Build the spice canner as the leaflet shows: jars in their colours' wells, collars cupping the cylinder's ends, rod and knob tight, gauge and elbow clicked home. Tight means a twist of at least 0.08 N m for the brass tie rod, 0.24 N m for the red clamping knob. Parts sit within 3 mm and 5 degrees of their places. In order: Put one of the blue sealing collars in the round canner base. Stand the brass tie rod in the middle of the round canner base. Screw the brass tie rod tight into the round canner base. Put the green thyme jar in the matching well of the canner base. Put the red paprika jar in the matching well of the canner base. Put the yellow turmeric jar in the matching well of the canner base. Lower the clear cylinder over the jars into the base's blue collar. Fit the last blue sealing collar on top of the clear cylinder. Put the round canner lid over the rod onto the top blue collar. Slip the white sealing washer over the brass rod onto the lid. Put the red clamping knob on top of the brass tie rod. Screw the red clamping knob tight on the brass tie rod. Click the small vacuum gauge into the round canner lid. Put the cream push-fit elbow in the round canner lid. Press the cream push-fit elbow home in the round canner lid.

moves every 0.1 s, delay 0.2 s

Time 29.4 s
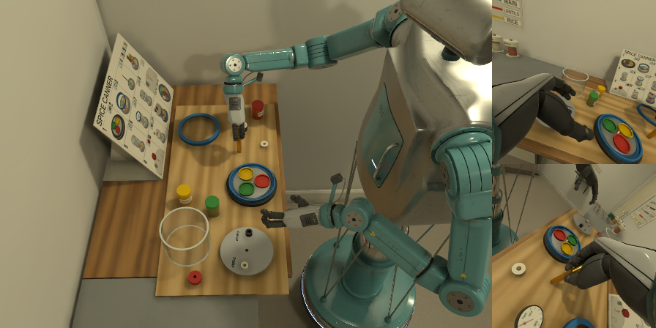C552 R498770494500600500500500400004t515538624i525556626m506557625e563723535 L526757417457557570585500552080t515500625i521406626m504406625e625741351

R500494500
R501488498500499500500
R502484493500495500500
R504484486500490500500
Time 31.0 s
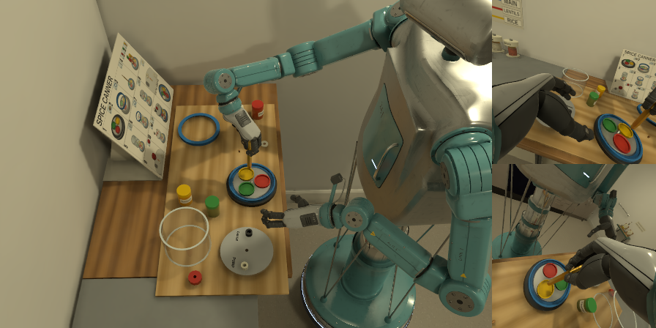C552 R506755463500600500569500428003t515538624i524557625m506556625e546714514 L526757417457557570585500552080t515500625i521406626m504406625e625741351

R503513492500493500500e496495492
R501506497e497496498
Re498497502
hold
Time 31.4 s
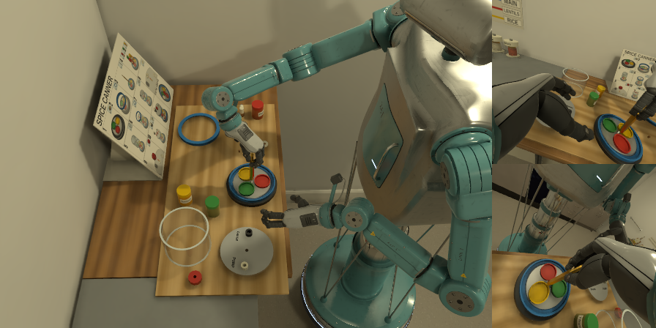C552 R508760459500600500577499436003t515538624i524557625m506556625e544712510 L526757417457557570585500552080t515500625i521406626m504406625e625741351

R500501500
L500500500
hold
hold
R499500501497500499500
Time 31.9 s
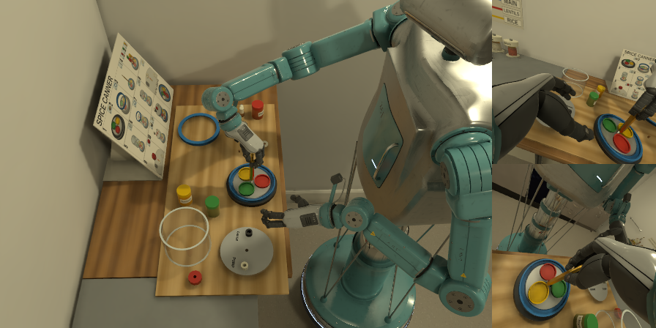C552 R508761459500600499577499436003t515538624i524557625m506556625e544711510 L526757417457557570585500552080t515500625i521406626m504406625e625741351

R498499502495500498500
R499502502496500498500
R500504501
R500506500
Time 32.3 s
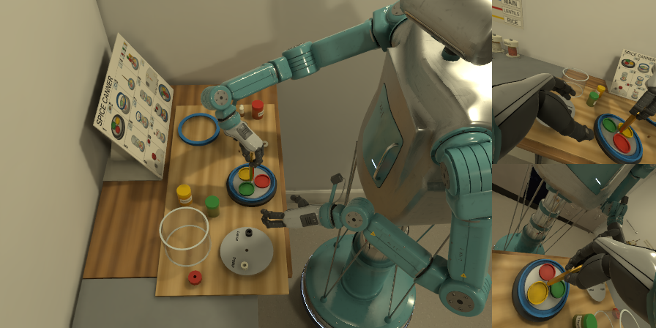C552 R507761459502600495577495436003t515538624i524557625m506556625e544711511 L526757417457557570585500552080t515500625i521406626m504406625e625741351

R500505500
R500503500
hold
hold
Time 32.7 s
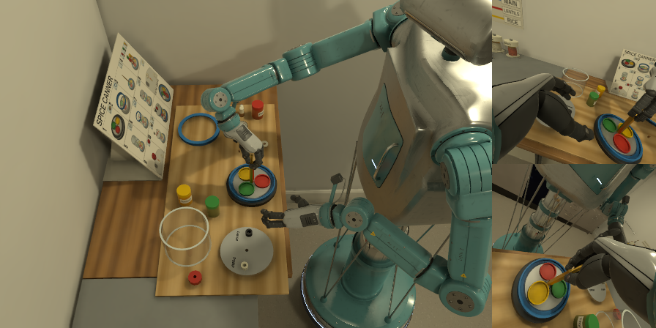C552 R507763459502600494577494437003t515538624i524557625m506556625e544712510 L526757417457557570585500552080t515500625i521406626m504406625e625741351

R501502500500522500500
R502502500500544500500e525524543
R502502500500553500500m500496499
R502502500500554500500
R502502500500555500500
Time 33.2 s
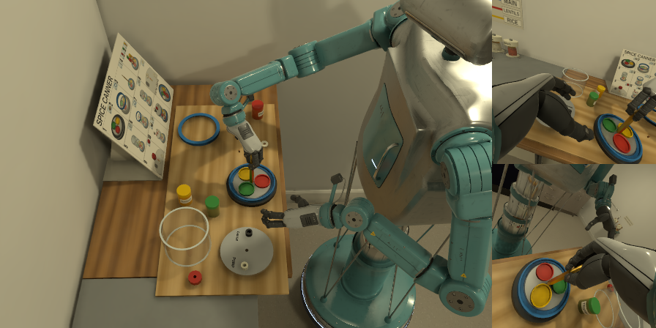C552 R508763459499600494538495408003t515538624i524557625m506555625e553719523 L526757417457557570585500552080t515500625i521406626m504406625e625741351

R502502499500555500500
R501502499499555500500
R501502499499554500500
R501502498499554500500e528528483
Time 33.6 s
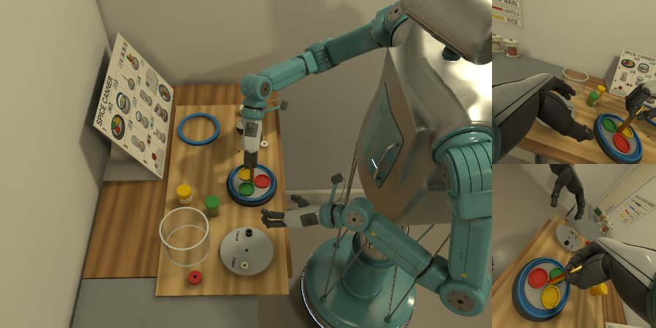C552 R508763459495600497461496408003t515538624i524557625m506555625e566727534 L526757417457557570585500552080t515500625i521406626m504406625e625741351

R500502498500555500500
R500502498500555500500
R500502498500555500500
R499502498500555500500e502512451
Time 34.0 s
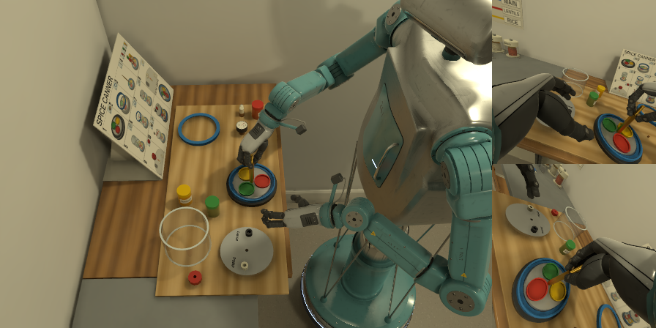C552 R508763459495600501408496461003t515538624i524557625m506555625e576738522 L526757417457557570585500552080t515500625i521406626m504406625e625741351

R499502498500555500500t501510497i499495499m500497499e494504450
R498502499500555500500t500503499i500498499m500499499
R499502499501552500500t500499500i500501500m500501500e491494448
R499502499501536500500t500499500i500502500m500502500e489491468
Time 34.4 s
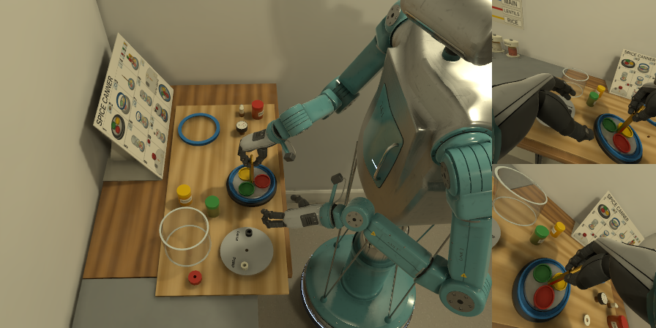C552 R508763459497600504404496529003t515537624i524556625m506555625e576741507 L526757417457557570585500552080t515500625i521406626m504406625e625741351

R500502499501518501500t501499500i500503500m500502500
R500501500500503501500t501498500i500503500m500503500e496498501
R500501500500492500500t501495500i500506500m500507501
R500500501500474500500t500491500i500511500m500512500
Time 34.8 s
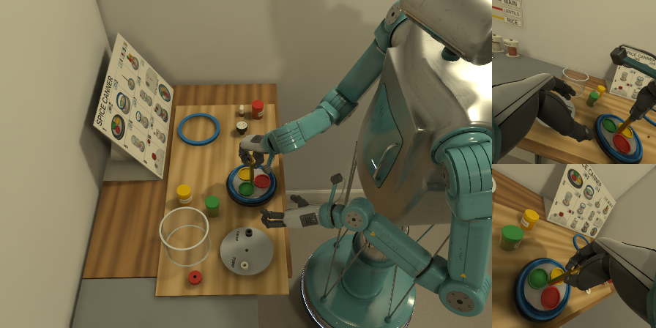C552 R508763458498600505425495566008t515535624i525559625m506558625e572739493 L526757417457557570585500552080t515500625i521406626m504406625e625741351

R500500501500459500500i499508500m500509500
R501500502500451500500t500495500i499504500m500504500
R501500501499449500500
R500500501499449500500
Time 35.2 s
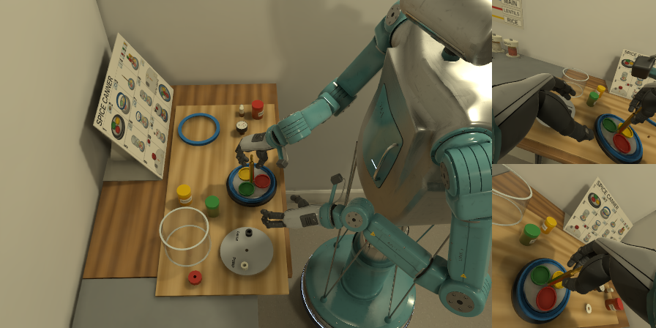C552 R508763459496600505402495520026t515527624i524568625m506568625e574740509 L526757417457557570585500552080t515500625i521406626m504406625e625741351

R500500501499449500500
R499499501499449500500
R499499501499449500500
R499500502499449500500
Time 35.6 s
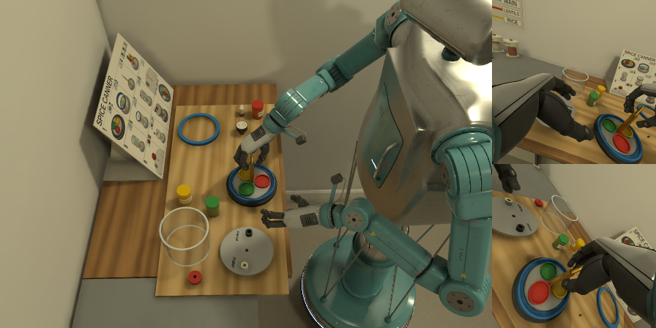C552 R508764459494600501414495449026t515526624i523568625m506567625e572734529 L526757417457557570585500552080t515500625i521406626m504406625e625741351

R498499502499449499500
R498499501499449499500e474477501
R497499500499449500500
R498499499499449500500
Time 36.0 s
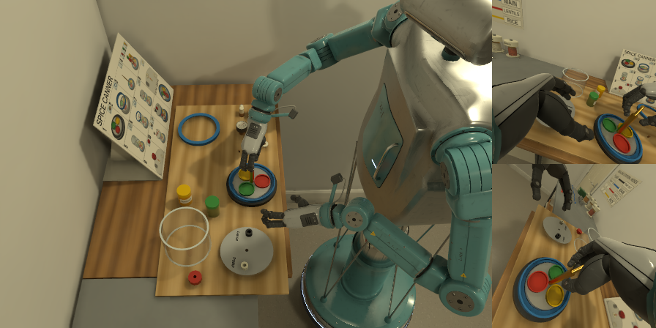C552 R508764459496600497471496404026t515526624i523568625m506567625e563722537 L526757417457557570585500552080t515500625i521406626m504406625e625741351

R498499500499449500500t500503500i500499500m501497500
R499499499499449500500t500506500i500496500m501495500
R499499499500449500500
R499500499500449500500t500505500i500496500m500495500
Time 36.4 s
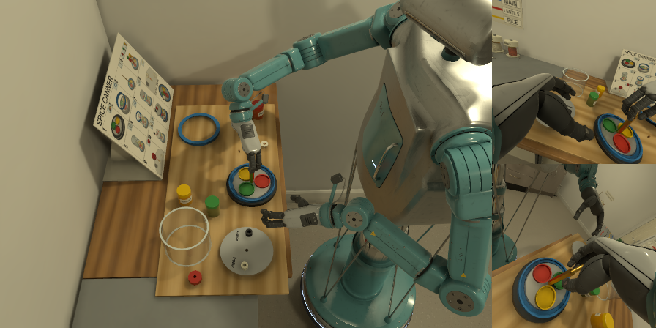C552 R508764459500600494543494410022t515528624i523567625m507565625e550715525 L526757417457558570585500552080t515500625i521406626m504406625e625741351

R499500499500452500500t500505500i500496500m500495500
R499499499500469501500t500504500i500496500m500495500
R500499500501488501500t500504500i500496500m500495500
Rt500505500i500496500m500495500
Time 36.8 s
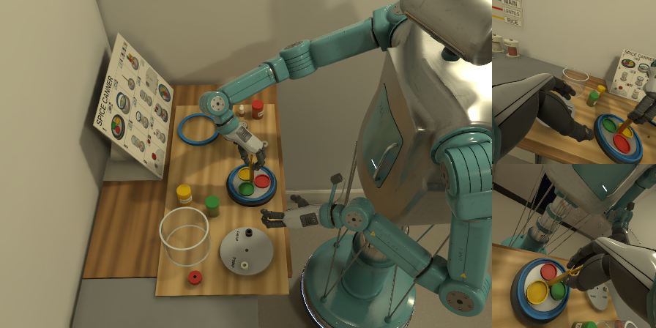C552 R508763459504600494586493450012t515534625i524562625m507560625e542708508 L526757417457557570585500552080t515500625i521406626m504406625e625741351

Rt500500499i500496500m500499500
Rt500500499i500496500
Rt500505499i500499500m499497499
R499501501t501511498i499498499m499495498
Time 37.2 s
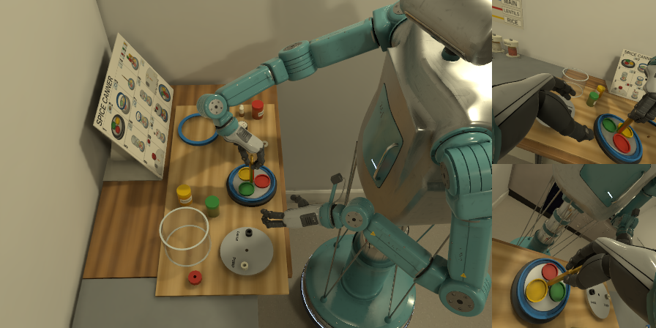C552 R508763459503600495589494454008t515534625i524558626m507557626e541706505 L526757417457557570585500552080t515500625i521406626m504406625e625741351

R499501501500512500500t501513497i499498499m499494498
R500501501500533500500i499497498
R502501501500548500500i499495498
R502501501500553500500t501510497i499494498m500495498e529523554
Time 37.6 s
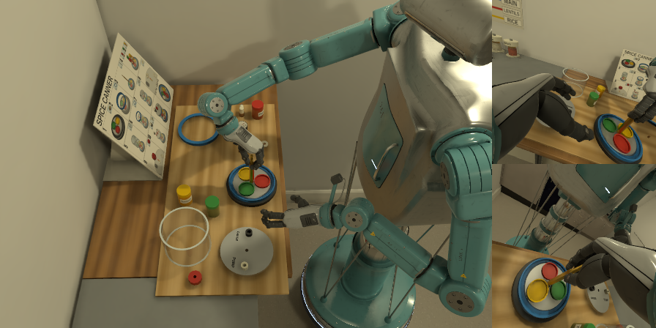C552 R507763459502600495577495436004t515538624i524559625m506555625e543710512 L526757416457557570585500552080t515500625i521406626m504406625e625741351

R502501500500554500500t501512496i499493498m500494497
R502501500499554500500t501513496m500493497
R502501500499555500500
R502501499499555500500
